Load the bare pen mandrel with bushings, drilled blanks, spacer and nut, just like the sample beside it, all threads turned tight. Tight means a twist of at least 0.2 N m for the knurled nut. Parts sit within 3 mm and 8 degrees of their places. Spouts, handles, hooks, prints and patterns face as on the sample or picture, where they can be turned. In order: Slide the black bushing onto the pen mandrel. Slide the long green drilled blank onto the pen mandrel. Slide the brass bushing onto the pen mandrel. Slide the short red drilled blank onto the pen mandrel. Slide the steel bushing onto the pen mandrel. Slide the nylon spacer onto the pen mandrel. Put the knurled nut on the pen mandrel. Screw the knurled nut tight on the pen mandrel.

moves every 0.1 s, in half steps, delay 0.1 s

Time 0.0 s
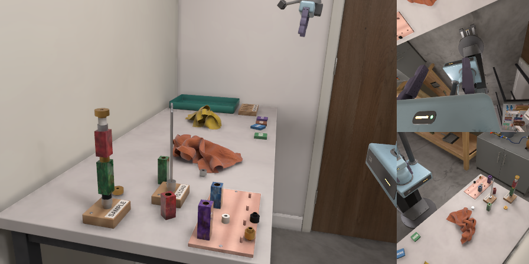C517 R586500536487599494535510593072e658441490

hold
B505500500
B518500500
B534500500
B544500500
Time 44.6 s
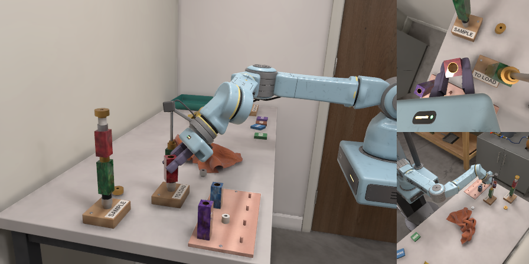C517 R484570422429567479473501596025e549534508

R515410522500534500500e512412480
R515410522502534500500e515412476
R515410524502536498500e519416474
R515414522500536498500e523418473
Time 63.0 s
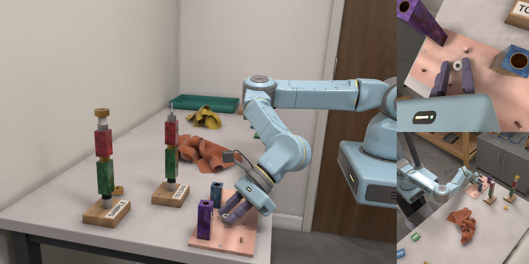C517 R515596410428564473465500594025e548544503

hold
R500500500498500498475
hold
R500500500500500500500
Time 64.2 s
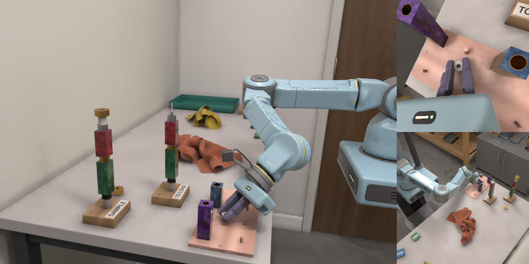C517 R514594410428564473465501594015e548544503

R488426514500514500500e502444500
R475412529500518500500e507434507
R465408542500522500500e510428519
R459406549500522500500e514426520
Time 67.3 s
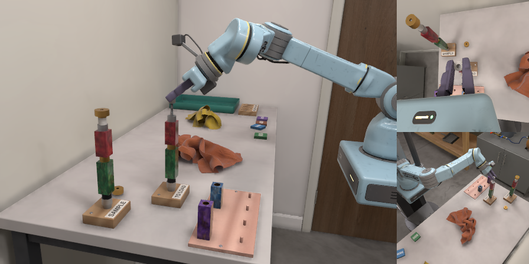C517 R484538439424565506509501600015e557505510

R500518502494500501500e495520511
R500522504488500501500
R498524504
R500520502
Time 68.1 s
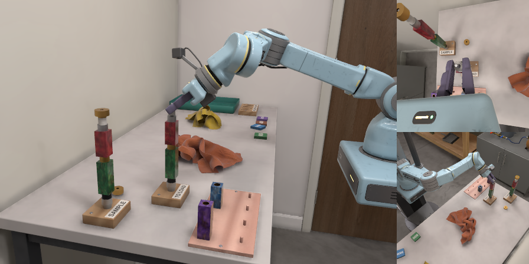C517 R484544439424564506509502600015e555509511

hold
R500504500
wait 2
R500502500
R500500502500500500511
hold
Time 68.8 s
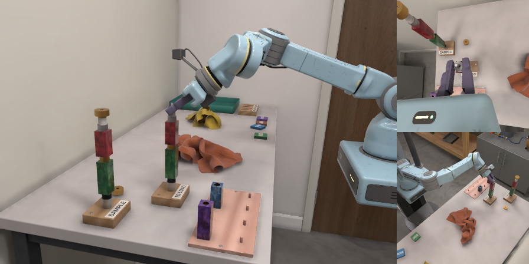C517 R484545439424564506509501600015e555509510

hold
hold
R500498500
R500488504e500498502
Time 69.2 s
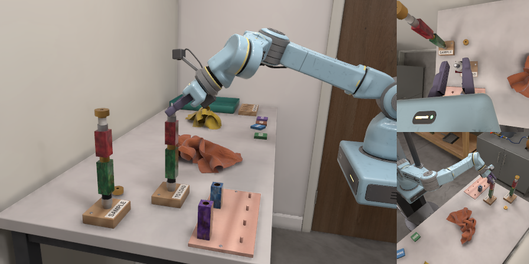C517 R484545439423564506509501600027e555509511

R501472508e505490507
R506452515500490500500e513482525
R510440519500480500504e521480542
R505446522500476500500e518496546
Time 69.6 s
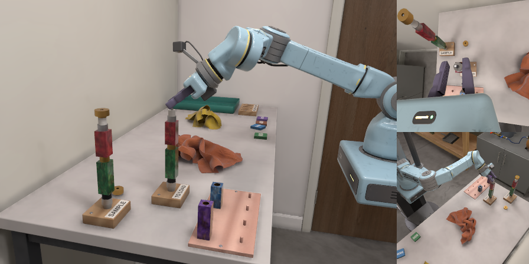C517 R484539441423564504506501600027e557507513

R490468517500474500503
R463490514500470500500
R441504511500468500503e488558520
R425516509500466502500e481572506
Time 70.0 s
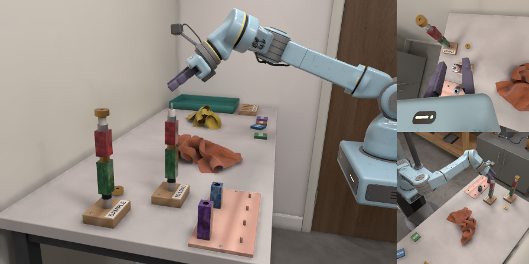C517 R482531445424564489486501599032e559510522

R418520508500464502500e479574494
R418522508500462502500e482566486
R424528507500460502505e481558476
R436534508500462502500e483556472
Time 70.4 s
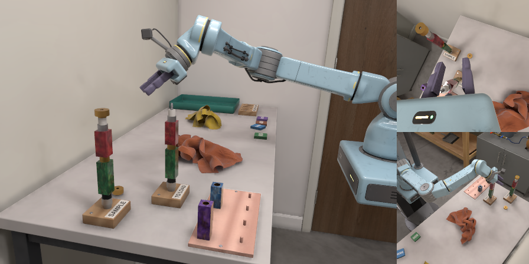C517 R465535447429563468461502592035e554524521

R446544504500464502500e482556464
R452568502500476502500e486558465
R458588503500488502500e489556471
R476602501e494560487
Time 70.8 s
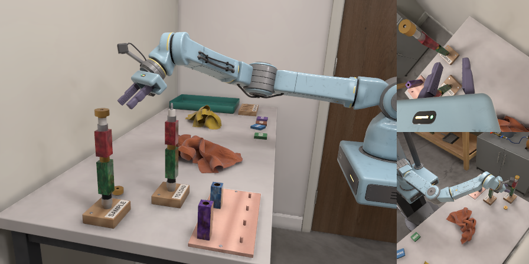C517 R453546448438562452440502580040e551536513

R492606499e500564500
R502610496e502568504
R504608496e504566502
R504606498e508564501
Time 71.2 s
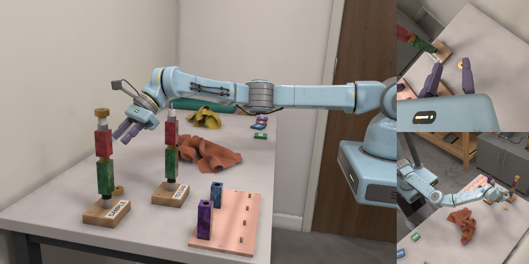C517 R449568448439562451438501579040e550550512

R504590498e505556495
R504568498
R502542498
R500518500
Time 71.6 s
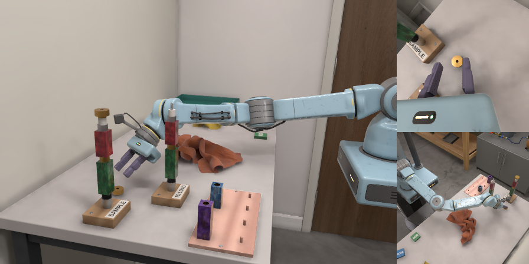C517 R450588447439562451438501579040e552562512

hold
hold
hold
hold
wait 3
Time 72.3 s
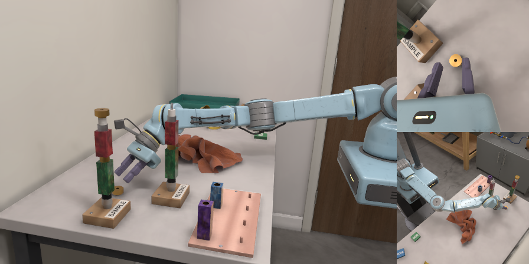C517 R450590447439562451438501579040e552563511

R496510496
R491520491502500500497
R490530485
R490532483500500500500
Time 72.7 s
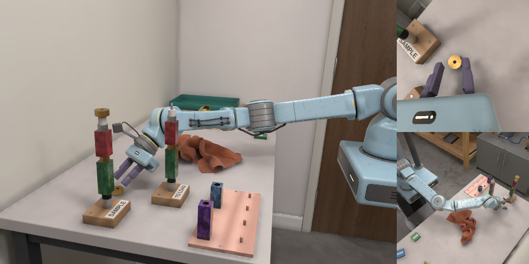C517 R449593446439563452438501579037e552564509

R492528487
R495518491
R498510496
hold
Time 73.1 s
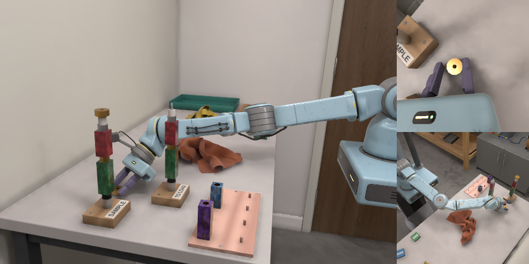C517 R447599444439563451438501579037e551566505

hold
R500500500500500500463
hold
hold
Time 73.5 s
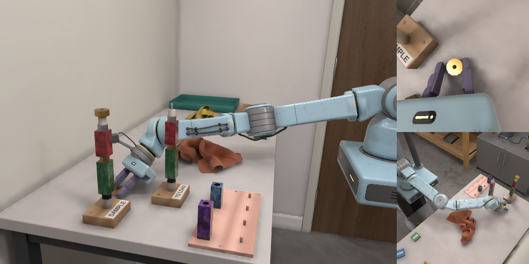C517 R447599443439563452438501579031e551566504

hold
hold
hold
hold
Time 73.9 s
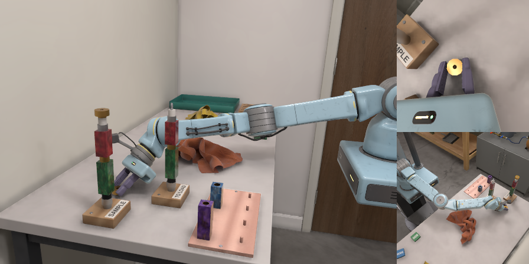C517 R447599443439563451438501579028e551566504

hold
R500486500
R500470500
R500444502
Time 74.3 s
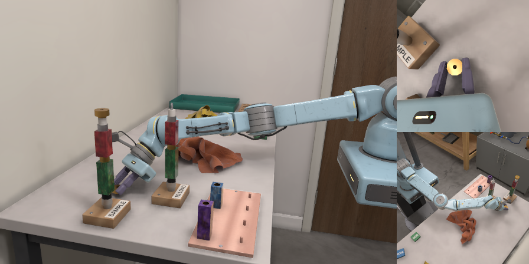C517 R447597443439563451438501579028e551565504

R500422500e493460509
R500402500500498500500e493454505
R500396500
R500394500
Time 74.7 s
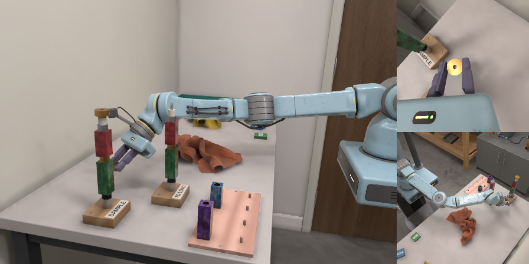C517 R447579443439563451438501578028e550557506

R502392500500498500500
R508396501e498442502
R517396504500498500500
R537404510
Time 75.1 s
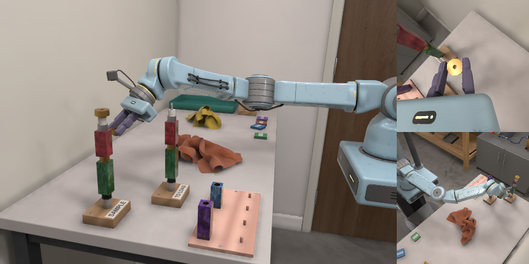C517 R449556443440563450437501577028e549544506

R556414514500498500500
R575432517e525470574
R587446518e527480577
R593458519498498498500
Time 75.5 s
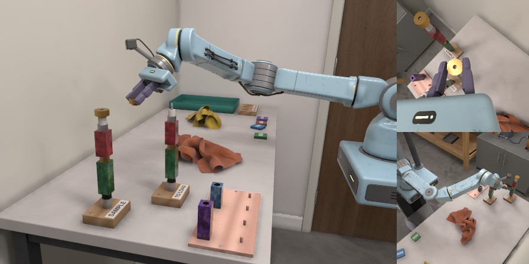C517 R462539446440562450436501577028e552534518

R594468511
R583486490
R571502469500498500500e513488523
R547510468e503498506
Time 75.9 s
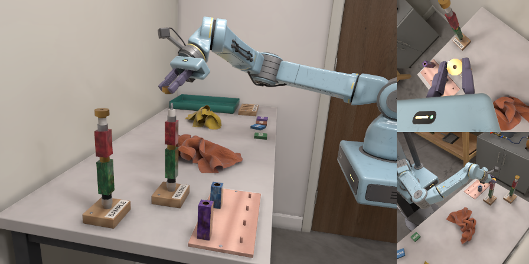C517 R481533447441562449435501576028e558528532

R527510477
R513504488
R505502495
hold
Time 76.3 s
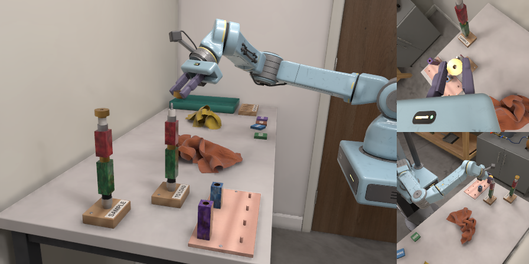C517 R486535442441562448435501576028e559528533

hold
R491500493
R482500486
R480504482e487506475
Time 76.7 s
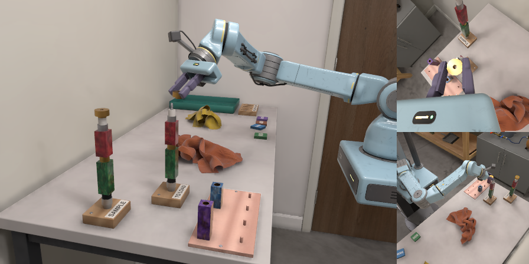C517 R485535441441562448435501576028e559528532

R482504484e487506475
R489508491e492508487
R496512496e495510495
R500518500e498512500
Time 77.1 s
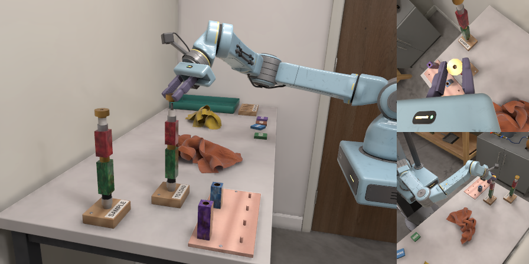C517 R482537439441562449435501576028e556529528

R500518500e500512504
R500514500e500512504
R500510500500502500500
R502506502502508498500
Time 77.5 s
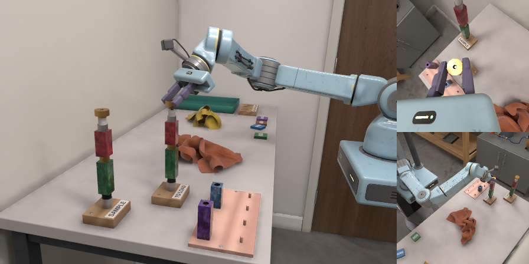C517 R482540439441562449435501576028e556531528

R502504502500516498500
R502504504500526498500
R503504506500532498500e501470492
R503504506500536498500
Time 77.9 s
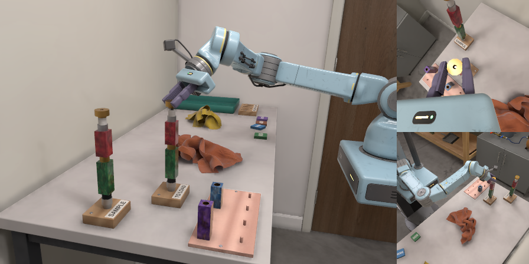C517 R482540439434562458447501585028e557528528

R505504505500536498500
R502504504500530498500e498474482
R502504504500522498500
R502504502500512498500
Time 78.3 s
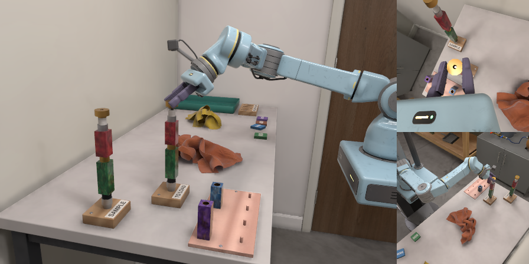C517 R482540440426563475468501595028e556521525

hold
hold
R500502502
R500500502500500498510
R500500502500500498505
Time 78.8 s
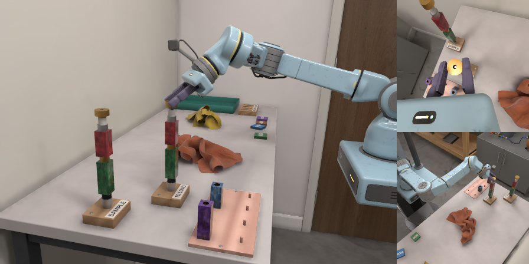C517 R483540440426563477471501596028e556520524

hold
hold
R500500500500500500500
R500502500498500502500
R502506502499500506500
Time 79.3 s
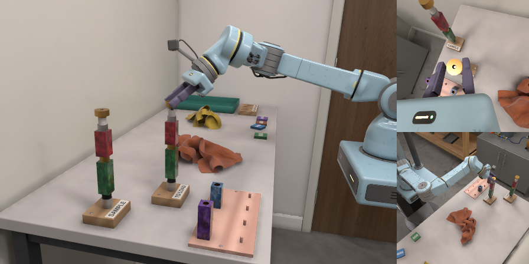C517 R483540440426563477471501596034e556519524

R502512504497500510500
R504516504495500513500
R504512502497500510500
R504508502499500506500
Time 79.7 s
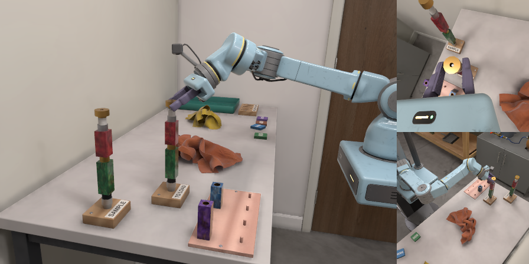C517 R483542441422558476471501596034e557523526

R503504506498500504500
R499502510
R482502502500498500500e496514496
R463502494e490516483
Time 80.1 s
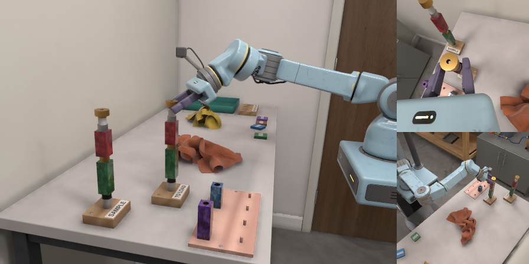C517 R484543442420554475471501596034e557525528

R452504490e487514473
R456506487500500500500
R474506485
R496502484502498500500
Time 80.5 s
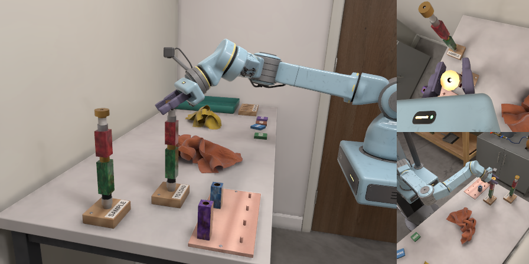C517 R476544439420555474470502595034e555528523

R521498491
R537496506500498500500
R547494509e511496527
R544494511500498500500
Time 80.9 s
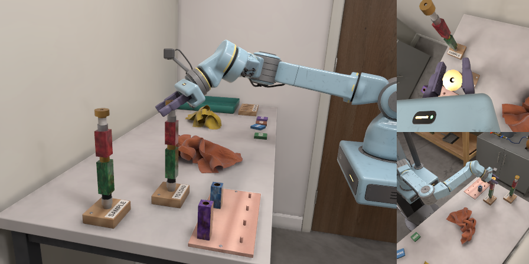C517 R478544439421555474469501595034e555526524

R526494513
R506496515500498500500
R479502507500498500500
R461504495
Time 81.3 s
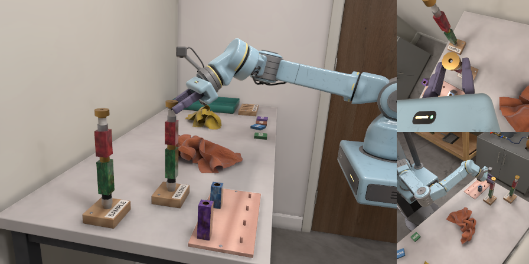C517 R484543442421555473468501595034e557526529

R454506487500500500500e484516470
R456506487
R474506483500498500500
R498504482
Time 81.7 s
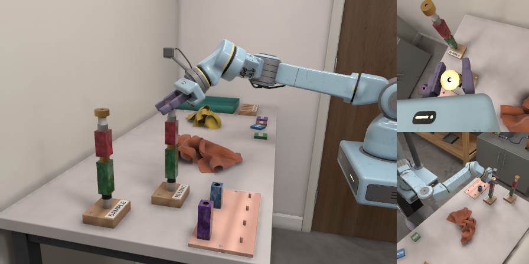C517 R476544439421555471467501594034e555528524

R521500493
R537496506500498500500
R546494511e514494531
R544494513500498500500e514498531
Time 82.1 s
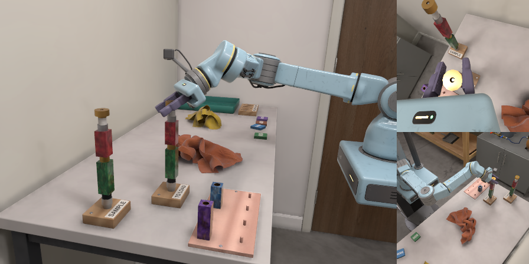C517 R478544439422555471466501594034e555528525

R526494515
R504494516500498500500
R479502507
R463506492500498500500
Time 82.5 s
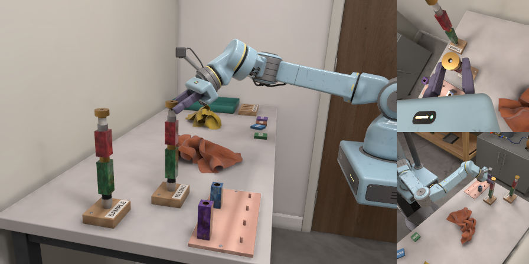C517 R483543442422555470464501593034e557527530

R454506485
R456508485e484514468
R474506483500500500500e489512477
R496504484500498500500e494502487
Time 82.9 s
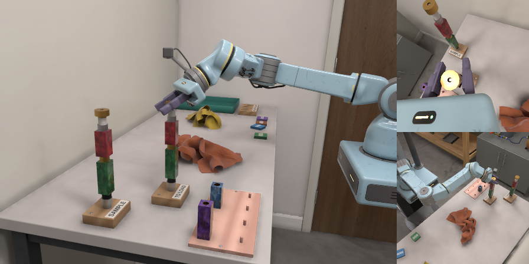C517 R476544439422554468463501593034e555529524

R521498493e503498506
R537496508e511496525
R546496513500498500500e514492531
R544494515e516490532
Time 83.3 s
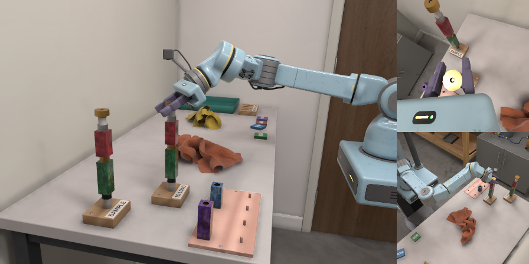C517 R478544438423554468463501593034e555529525

R526494517500498500500e513494527
R502496516e508502517
R476502505500498500500e498506496
R463504490e487510475
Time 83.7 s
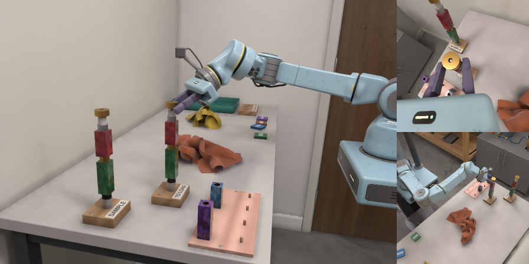C517 R483543441423554467461501592034e558528531

R456506485e484508468
R456506483500500500500e484508466
R476506483e489506475
R498504484500498500500e494500487
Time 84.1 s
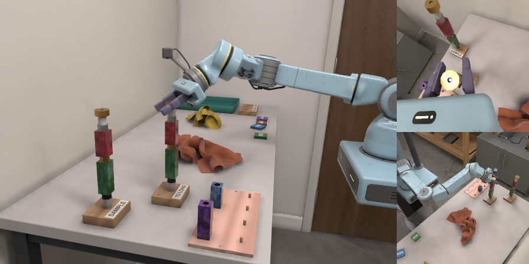C517 R476544438423554466460502592034e555530525

R522498495e503500508
R537496508
R546496515500498500500
R544494515
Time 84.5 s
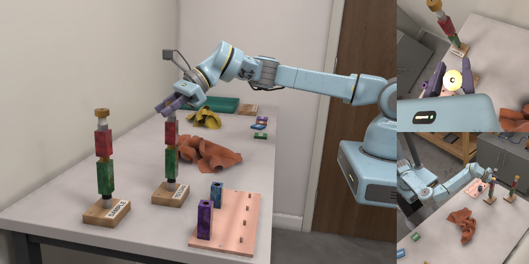C517 R478545438424554465460502591034e555530526

R524494517500498500500
R502496516
R478502505500498500500e498512498
R463504490e487514477
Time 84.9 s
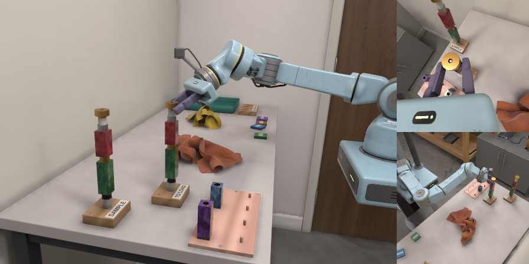C517 R483544441424554464458501591034e558528531

R454506483e484510468
R458506483502500500500e484510466
R478506482502498500500e489506475
R498504482
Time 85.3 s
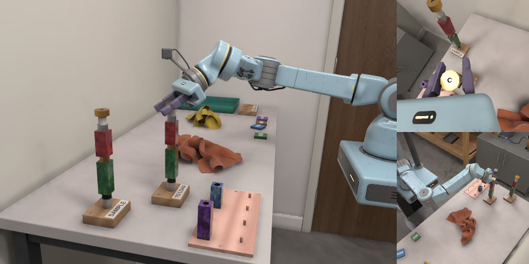C517 R476544438425554463457501590035e555531525

R522498495
R537496510500498500500
R546494515
R542494515e516498534
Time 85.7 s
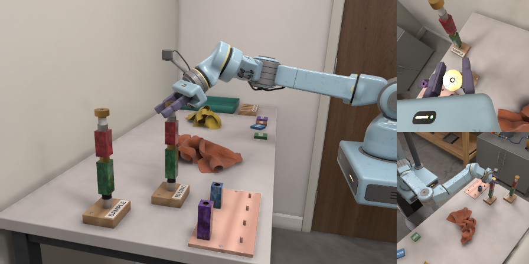C517 R478545438425555463456501590034e556530527

R529494509
hold
hold
hold
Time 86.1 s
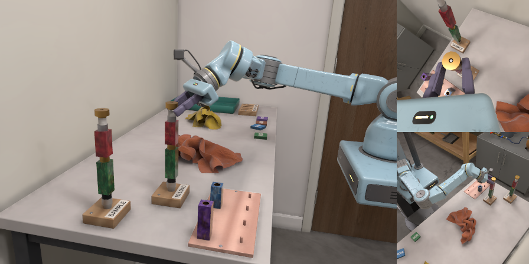C517 R484545440425555463456501590034e558530531

R498496504
R493498511498496500500
R478502503
R462504488500498500500
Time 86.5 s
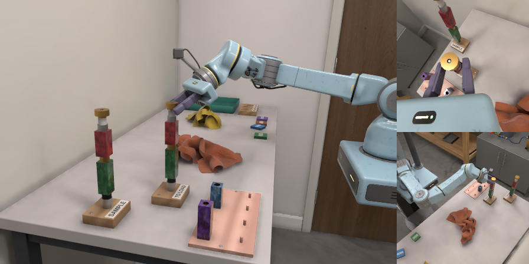C517 R483544441426555461455502589035e558530532

R455506481
R459506481e484512466
R478506480500500500500
R498504482500498500500
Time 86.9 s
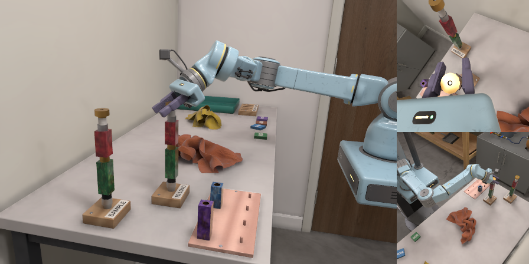C517 R475545437426555461454502589034e555531526

R522498497
R536496512500498502500
R546494517
R543494519500498500500e516498534
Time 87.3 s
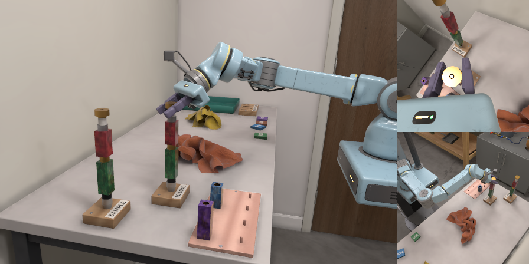C517 R479545438426554460453501588034e556531527

R524494519e511502523
R502494516500498500500
R476502503
R462506486500498500500
